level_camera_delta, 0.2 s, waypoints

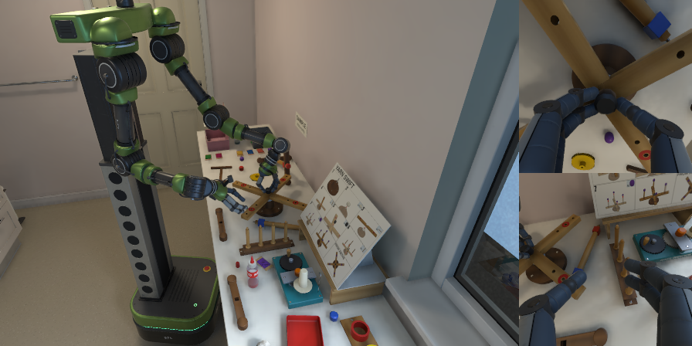R -84 785 1070, 76 64 8, 11 0 -99, 49, tips 0 -34 146, 12 32 146, -12 32 146. L 28 882 1318, 1 100 -1, -93 1 -36, 20, tips 0 21 144, 12 -17 146, -12 -15 146. Base. Camera 996, -1 51 86, 100 2 0

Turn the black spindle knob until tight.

R500500500500500500501t500500500i500500500m500500500 L498498499501550501486t500487495i500511497m500511496 B500500500
